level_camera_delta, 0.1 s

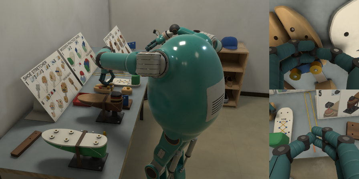R 93 613 1736, -75 64 16, 21 0 98, 0, tips 0 -5 145, 12 4 146, -12 4 146. L -191 801 1549, -3 100 -3, 72 4 69, 1, tips 0 11 127, 12 -7 129, -12 -6 129. Base. Camera 834, 0 48 88, 100 0 0

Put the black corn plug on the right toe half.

R500500500t500501499i500498499m500499500 L501505500500500500499t500489495i500514492m500511494 B500500500
